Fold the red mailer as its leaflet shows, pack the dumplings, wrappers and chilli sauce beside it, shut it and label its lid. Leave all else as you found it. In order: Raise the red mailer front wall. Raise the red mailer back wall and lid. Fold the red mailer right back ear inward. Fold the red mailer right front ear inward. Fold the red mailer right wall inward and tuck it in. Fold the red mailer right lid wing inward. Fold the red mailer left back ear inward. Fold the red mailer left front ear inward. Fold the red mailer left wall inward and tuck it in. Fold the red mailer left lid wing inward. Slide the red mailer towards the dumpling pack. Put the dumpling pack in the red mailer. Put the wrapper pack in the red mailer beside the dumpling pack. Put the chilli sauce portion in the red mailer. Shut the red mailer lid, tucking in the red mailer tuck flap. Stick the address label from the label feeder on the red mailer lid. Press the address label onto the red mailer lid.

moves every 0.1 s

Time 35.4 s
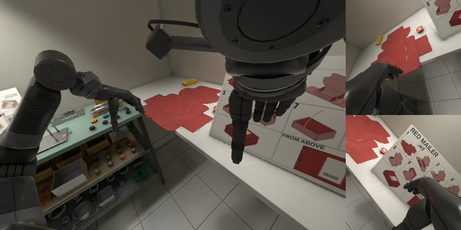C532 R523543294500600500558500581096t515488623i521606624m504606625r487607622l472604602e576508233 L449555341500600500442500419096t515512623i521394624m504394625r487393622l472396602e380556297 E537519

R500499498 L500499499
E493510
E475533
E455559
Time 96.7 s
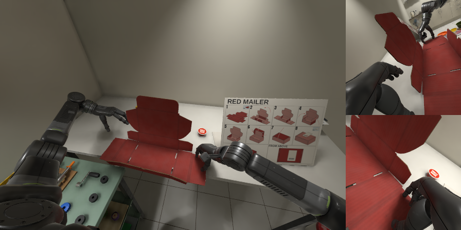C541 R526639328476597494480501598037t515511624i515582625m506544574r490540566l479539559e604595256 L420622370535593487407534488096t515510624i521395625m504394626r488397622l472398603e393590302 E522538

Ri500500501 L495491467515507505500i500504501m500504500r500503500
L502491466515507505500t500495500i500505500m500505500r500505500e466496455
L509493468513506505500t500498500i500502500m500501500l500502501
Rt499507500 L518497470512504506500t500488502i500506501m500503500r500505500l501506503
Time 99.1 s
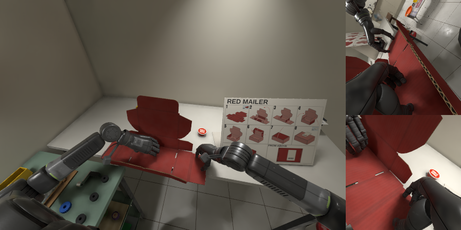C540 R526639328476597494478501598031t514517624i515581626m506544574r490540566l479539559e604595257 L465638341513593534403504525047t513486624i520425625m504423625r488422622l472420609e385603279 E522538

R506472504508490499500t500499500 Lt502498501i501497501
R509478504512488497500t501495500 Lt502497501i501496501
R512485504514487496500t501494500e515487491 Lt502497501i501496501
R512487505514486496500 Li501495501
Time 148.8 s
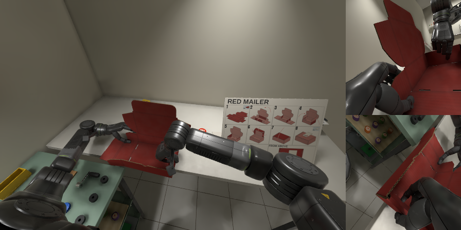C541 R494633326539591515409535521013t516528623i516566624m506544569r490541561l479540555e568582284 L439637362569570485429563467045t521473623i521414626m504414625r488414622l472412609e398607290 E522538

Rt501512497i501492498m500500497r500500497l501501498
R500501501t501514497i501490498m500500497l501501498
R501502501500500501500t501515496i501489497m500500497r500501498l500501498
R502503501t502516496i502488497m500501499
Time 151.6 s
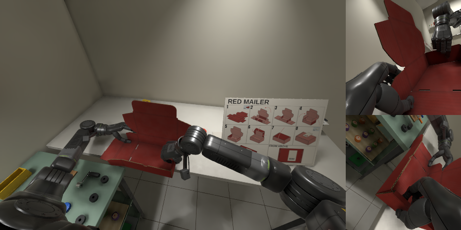C541 R496634326517597519403512523002t516534623i521553622m506550566r490543556l478542551e579588278 L440637362570570485429563467044t521473623i521414626m504414625r488414622l472412609e398608291 E522538

R507505500503501516500i501485493m500498500
R507508501502500511500m500498500
R506511501t505530487m500498500
R506514501t502529487i494487492
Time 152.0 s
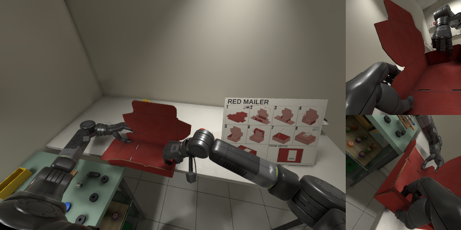C541 R496634326507597522403502523004t517532624i526550622m506551567r490543556l478542551e583592274 L440637362570570485430563467044t521473623i521414626m504414625r488414622l472412609e398608291 E522538

R506516501i494488493
R506518501
R506519500
hold
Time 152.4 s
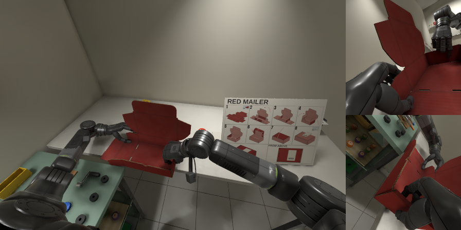C540 R495634327507597522403501523004t516532623i524550622m506551567r490543556l478542551e583593274 L439637363570570485430563467044t521473623i521414626m504414625r488414622l472412609e398608292 E522538

Rt503530488
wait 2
R506519501t502528489i495489494
R506520501t502525491i495492496
Rt502523492i497493496
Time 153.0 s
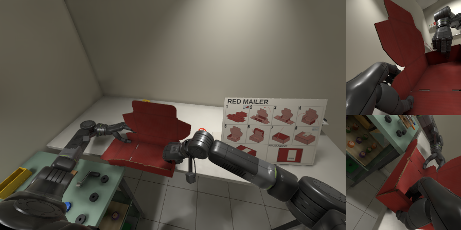C540 R495636327507597522403502523004t514532623i518550621m506551567r490543555l478542551e583593274 L439637363570570485430563467044t521473623i521414626m504414625r488414622l472412609e398608292 E522538

Rt503521493i500495497
Rt503520494i500496498
Rt503519494i501497499
Rt503518494
hold
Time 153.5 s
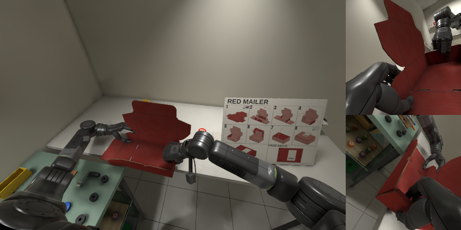C540 R495636327507597522403501523005t514531624i518551621m506551567r490543555l478542550e583593274 L439637363570570485430563467044t521473623i521414626m504414625r488414622l472412609e398608292 E522538

Rt502518495i500497500
Ri500498499
Rt502517495
R506510501i500498499 L502505499
R507503501 L502500499
R510500501 L505498498
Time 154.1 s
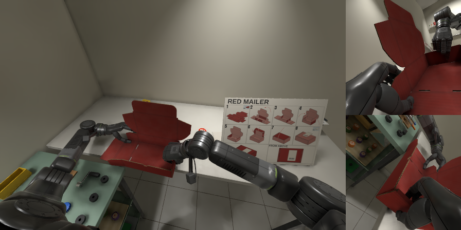C541 R496635326507597521403502523005t514532624i517552621m506551567r490543555l478542551e583593273 L440636362570570484429563467046t520475623i521414626m504414625r488414622l472412609e398608290 E522538

R516500500499500503500m500497500 L510499495500499501500
R519500498500498503500 L513501492500498501500
R521500496500498503500 L515502490500497501500t494517501
R520501496500498503500 L514503491500497500500t493520500l500499500e496505486
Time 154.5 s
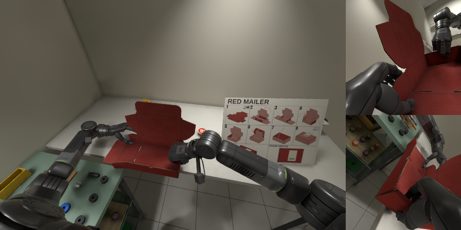C541 R502635325506598521402502521005t514532624i517552622m506551568r490543556l478542551e587593271 L444635359570571486430562465051t520480624i521414626m504414625r488414622l472412609e396610285 E522538

R514501498 L510503493t492522500
Lt491523499
R503501500500500502500 Lt491525498
Lt491526498
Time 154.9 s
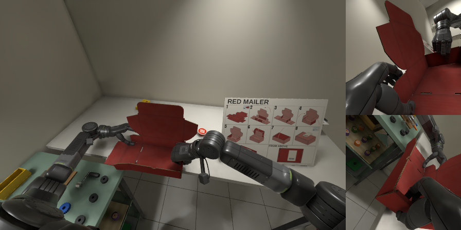C541 R504635325506598521402502520005t514532624i517552622m506551568r490543556l478542551e589592270 L446635358570570487431563464054t518483624i521414626m504414625r488414622l472411609e395610283 E522538

Lt490527497
R501500500500500500500t503516495 L501500500500500500500t490528497
Lt489530496
hold
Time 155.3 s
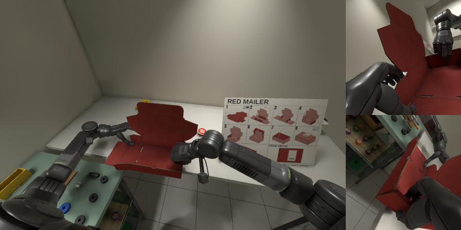C541 R504635325508597521402504520005t514532624i517552622m506551568r490543555l478542551e589592270 L446633359571569487431563464062t516491624i521414626m504414625r488414622l472411609e395610283 E522538

L499505499t490524495
Lt491520495
Lt491517496
R506500499500500504500 L502512497500500502500t492514497
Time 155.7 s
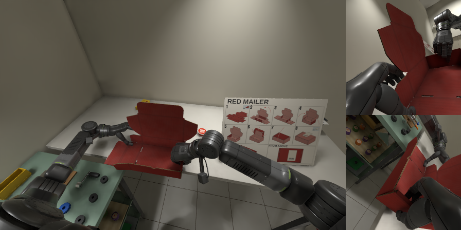C541 R504635325508598521402503520005t514532624i517552622m506551568r490543555l478542551e589592270 L446633358571570487431563464063t515492623i521414626m504414625r488414622l472411609e395610283 E522538

R511500498500499506500 L504518494500499502500t493511497
R512500498 L505519493500499502500
L505515495
Rt504516495m500498500 Lt491519499
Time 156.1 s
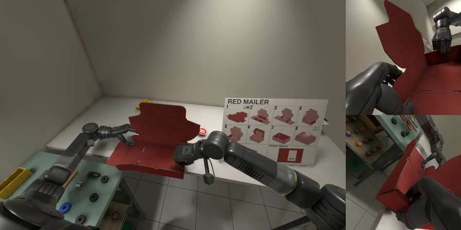C541 R506635324504598521402500518005t514532624i517552622m506551568r490543556l478542551e592593268 L447635358569571488430562464055t517483621i521414626m504414625r488414622l472411609e395611282 E522538

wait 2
R504499501
R504497501
R504495501i501496498
R503493501i501495498
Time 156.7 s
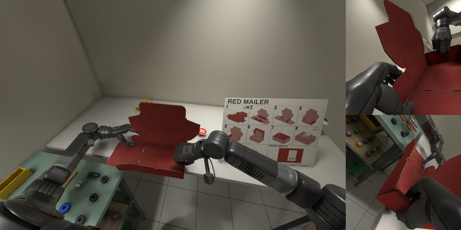C541 R507635324504598521402500518005t514532624i517553622m506552569r490543556l478542551e592592268 L447635357569571488430562464054t517483621i521414626m504414625r488414622l472411609e394610282 E522538

R503492501t503514497i500496499
R503491502t502510498i500498500m500498500
R503491502t501504499i500499500m500499499
R503491501t500501499m500500499
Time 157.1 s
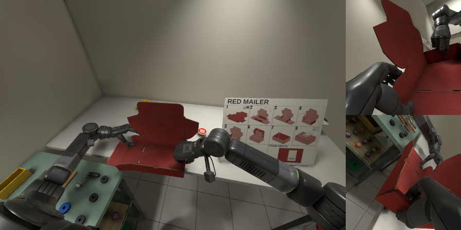C541 R506632325504598521402500518007t514532624i517553623m506553571r490543556l478542551e592591269 L447635357569571488430562464054t517483621i521414626m504414625r488414622l472411609e394610282 E522538

R503490501t500500499i500500499
R503487501t500502499i500499499m500499499
R502485501t500501500i500499499 Lt490520500
R501484501501500502500t500496500i500503500m500498500r500500501l500500501 L502510499
